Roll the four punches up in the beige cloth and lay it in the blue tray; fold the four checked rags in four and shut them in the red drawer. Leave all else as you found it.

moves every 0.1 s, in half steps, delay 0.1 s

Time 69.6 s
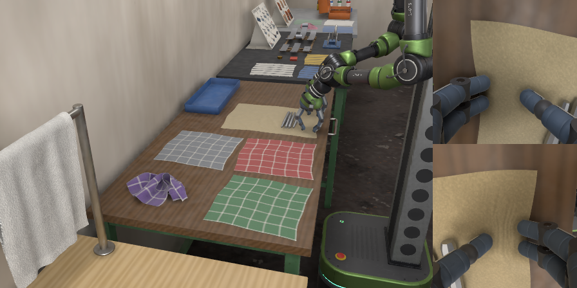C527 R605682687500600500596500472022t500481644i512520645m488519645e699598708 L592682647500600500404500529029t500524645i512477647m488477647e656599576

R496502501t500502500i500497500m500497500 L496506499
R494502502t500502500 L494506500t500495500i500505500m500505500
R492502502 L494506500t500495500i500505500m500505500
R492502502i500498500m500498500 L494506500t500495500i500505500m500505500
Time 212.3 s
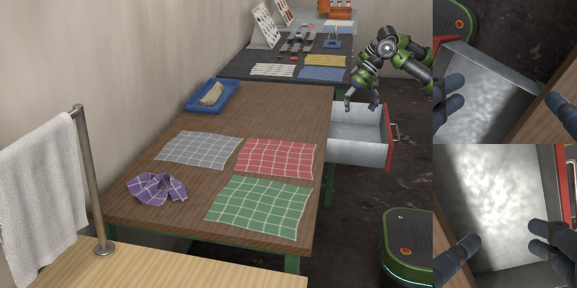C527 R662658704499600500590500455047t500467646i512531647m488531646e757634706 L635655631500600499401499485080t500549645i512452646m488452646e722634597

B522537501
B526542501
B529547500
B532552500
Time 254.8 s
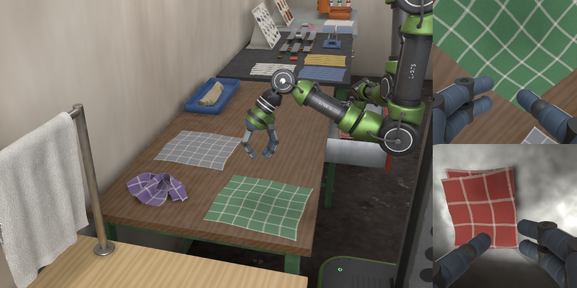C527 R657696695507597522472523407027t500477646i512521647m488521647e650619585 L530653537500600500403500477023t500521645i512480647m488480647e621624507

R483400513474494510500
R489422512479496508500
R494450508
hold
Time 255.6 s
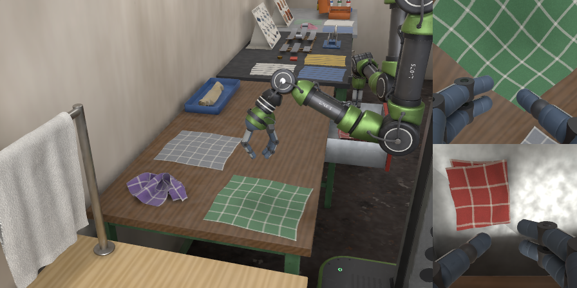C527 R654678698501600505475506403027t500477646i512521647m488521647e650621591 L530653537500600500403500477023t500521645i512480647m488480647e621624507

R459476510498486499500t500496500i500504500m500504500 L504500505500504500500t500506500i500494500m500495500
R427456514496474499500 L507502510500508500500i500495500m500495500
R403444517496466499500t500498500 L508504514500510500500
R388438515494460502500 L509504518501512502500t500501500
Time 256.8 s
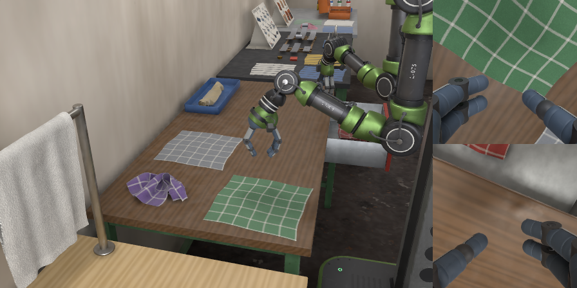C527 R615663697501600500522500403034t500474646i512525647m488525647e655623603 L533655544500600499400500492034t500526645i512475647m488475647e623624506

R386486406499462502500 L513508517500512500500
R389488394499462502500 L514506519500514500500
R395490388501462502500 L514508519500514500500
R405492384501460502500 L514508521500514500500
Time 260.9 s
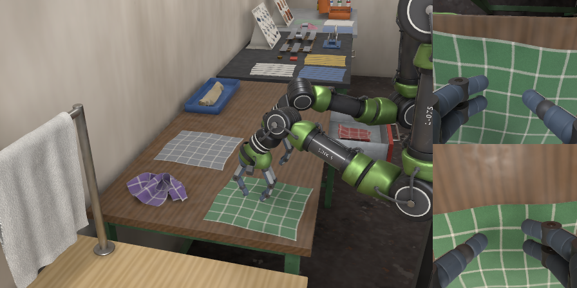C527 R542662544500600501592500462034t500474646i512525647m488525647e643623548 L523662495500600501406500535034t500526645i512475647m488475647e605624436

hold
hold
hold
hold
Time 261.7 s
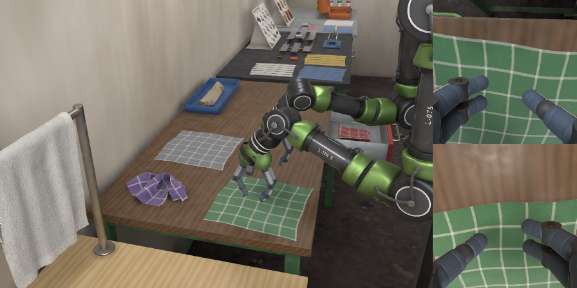C527 R542662545500600500592500462034t500474646i512525647m488525647e643623547 L523662495500600500406500535034t500526645i512475647m488475647e605624435

R498518494 L499518498
R497540489 L494540493500502500500
R493566483500498500500 L491566490500504500500
R492580481 L490578488
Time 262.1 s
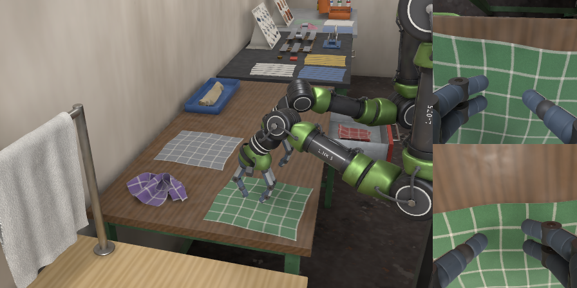C527 R542664544500600500592500462034t500474646i512525647m488525647e643623547 L522664495500600500406500535034t500526645i512475647m488475647e605624435

R495576485 L493576492498504501500
R497566490 L496566495
R501552496 L499552498501502502500
R501542498 L501542498
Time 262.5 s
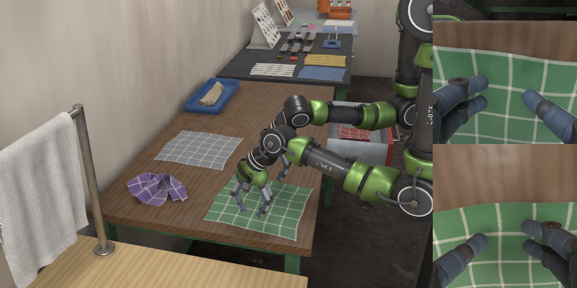C527 R541675542501600500593499462034t500474646i512525647m488525647e642623548 L521675494501600499407501537034t500526645i512475647m488475647e605624435

R502534499 L503534497
R502526499 L502526499
R502518499 L502518499
R502510499
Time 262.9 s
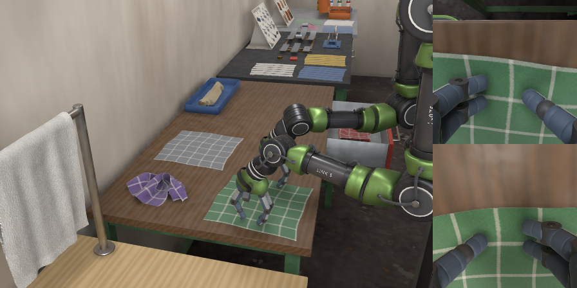C527 R541681542501600500593500462034t500474646i512525647m488525647e642623548 L521681493500600500407500537034t500526645i512475647m488475647e606624435

hold
hold
L500504500m500499500
Li500499500
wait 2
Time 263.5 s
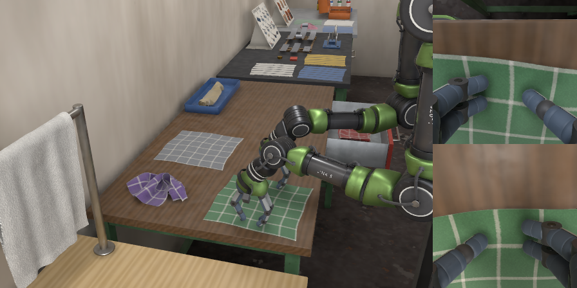C527 R541682542500600500593500462034t500474646i512525646m488525647e642623548 L521682493500600500407500537034t500526645i512475646m488475646e606624435

Rt500505500i500496500m500495500 Lt500495500i500504500m500504500
hold
Rt500505500i500496500 Lt500495500
Rt500505500i500496500m500495500 Lt500495500i500504501m500504501
Rt500505500i500496500m500495500 Lt500495500m500504501
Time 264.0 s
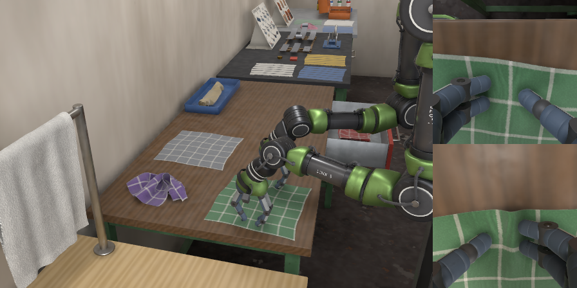C527 R541682542500600500593500462026t500478645i512521646m488521647e642623548 L521682494500600500407500537026t500522646i512478646m488478646e606624435

Rt500505500i500496500m500495500 Lt500495500i500504500m500504500
Rt500505500i500496500m500495500 Lt500495500i500505500m500505500
Rt500505500i500496500m500495500 Lt500495500i500505500m500505500
Rt500505500i500496500m500495500 Lt500495500m500505500
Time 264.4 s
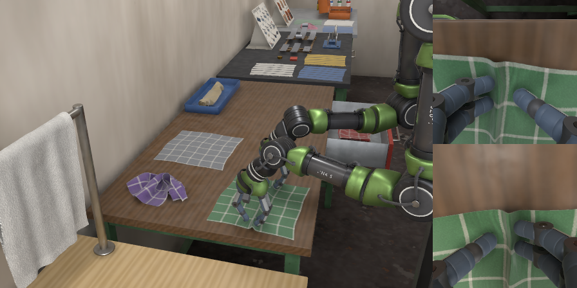C527 R541682542500600500593500462015t500484645i512517646m488516646e642623548 L521682493500600500407500537017t500516646i512482646m488483646e606624435

Rt500504500i500496500m500495500 Lt500495500i500504500m500505500
Rt500504500m500495500 Lt500495500i500504500m500505500
Rt500504500i500497500m500495500 Lt500494499i500504500m500505500
Rt500504500i500497501m500495500 Li500504500m500505500
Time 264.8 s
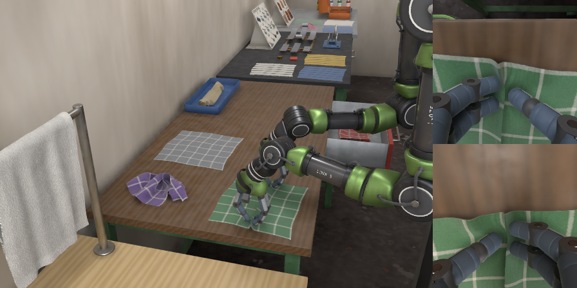C527 R541682542500600500593500462006t500489645i512512646m488511646e642623548 L520682494500600500407499537007t500512646i512487646m488488646e606624435

Rt500504500i500497501m500495500 Lt500495500i500504501m500505500
Rt500504500i500496500m500495500 Lt500495500m500505500
Rt500505500i500495500m500494500 Li500504500m500505500
Rt500505500i500495500m500494500 Lt500499499i500506499m500506499
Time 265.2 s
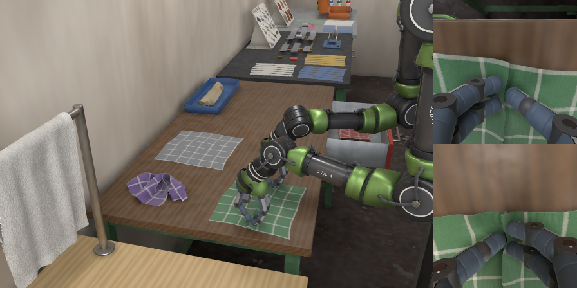C527 R541682542500600500593500463000t500492646i512509646m488507647e642623548 L521682494500600500407499537001t500509646i512490647m488491647e606624435

R501506502500500500500t500504500i500495500m500499500 Lm500507499
Rt500501499i500494500 Li500506500m500502499
Ri500493500 Li500506499
Rt500504498i500497498m500496498 Li500506499
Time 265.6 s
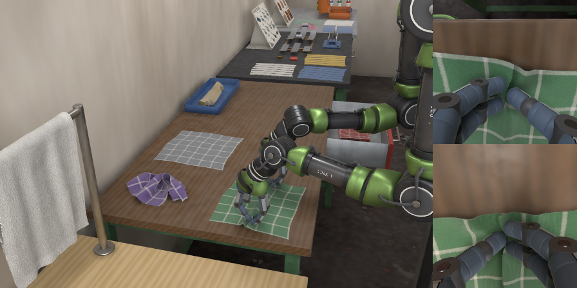C527 R541682542500600500593500463000t500492647i512507648m488507648e642623548 L521682493500600500407500537001t500511646i512493647m488493647e606624435

Rt500510496i500495497m500492497 Lt500496498i500502499m500503499
Rt500515493i500492495m500488495 Lt500491496i500505497m500507497
R502506499t500518491i500488494m500486493 Lt500486493i500509495m500511495
Rm500486494 Lt500483492i500512494m500514494
Rt500516492
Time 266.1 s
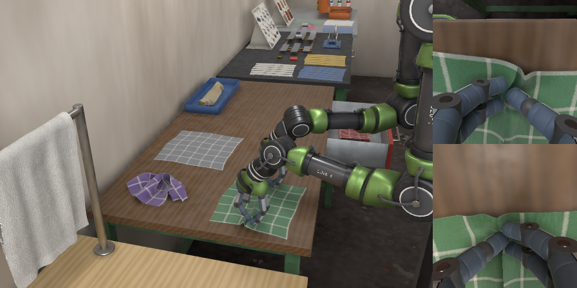C527 R541682542500600500593500463000t500494645i512505646m488506647e642623548 L521682494500600500407500537000t500510646i512495646m488493647e606624435

R502504501 L502502499
R502498501 L502498499
R504490501 L502490499
R504480501 L504478499500498500500
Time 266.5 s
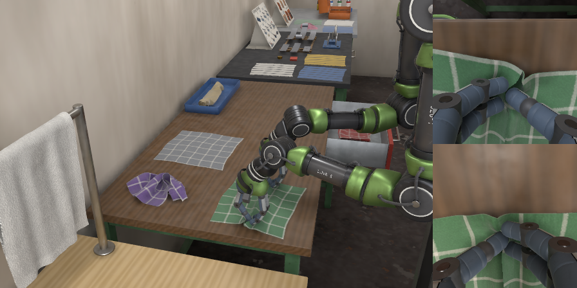C527 R541682542500600500593500463000t500495645i512505646m488506647e643623548 L521682494500600500407500537000t500509645i512495646m488493647e606624435

R506468500 L508466500
R509458502 L510458499
R511452503 L513452500500498500500
R513448502 L515450502500496500500
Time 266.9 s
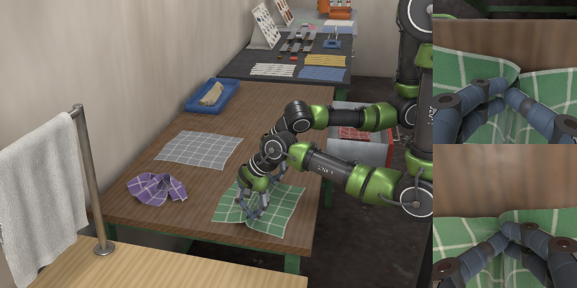C527 R541677542500600500593500463000t500495645i512505646m488505647e643623548 L522677494500600500407500536000t500509645i512495646m488495646e606624434

R514446504500498500500 L518446503
R514444506 L520444504500496500500
R517442509 L525440505498496501500m500511495
R522438512 L529438506498494501500
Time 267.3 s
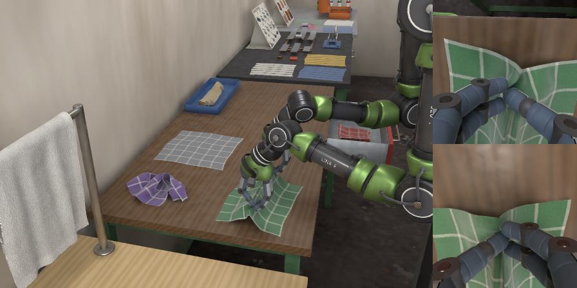C527 R543669543500600500593500463000t500495645i512505646m488505647e645623548 L524669494500600501406499535000t500509645i512495646m488495646e607623433

R525434515 L534434509
R528430517 L539430511499494498500
R531426520500498500500 L544428514499494498500
R534424521 L546424515
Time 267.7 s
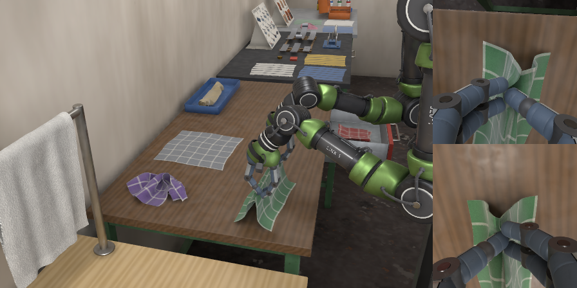C527 R547659545500600500593500463000t500495645i512505646m488505647e647623548 L529659496500600500405500532000t500509645i512495646m488495646e607623432

R534426521 L546426515500494500500
R529436521 L541434513
R523450514 L534448509
R515468508 L523468506
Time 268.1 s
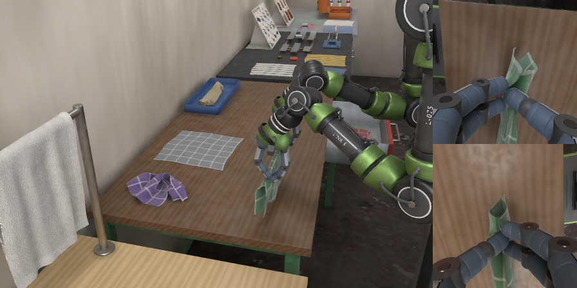C527 R552648548500600499593500464000t500495645i512505646m488505647e649622547 L536648498499600500404499530000t500509645i512495646m488495646e605623432

hold
hold
L502498499
hold
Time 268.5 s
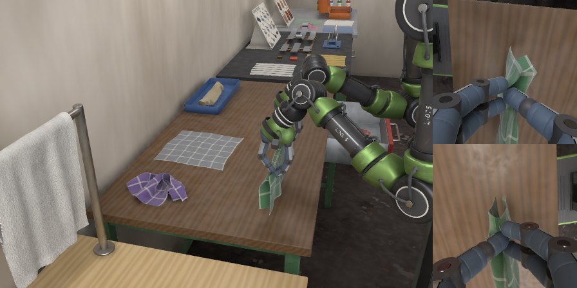C527 R552646549500600500593500464000t500495645i512505646m488505647e649622547 L537646499500600500404500529000t500509645i512495646m488495646e605624432

hold
B500499500
B500493500
R502500501 B501482500
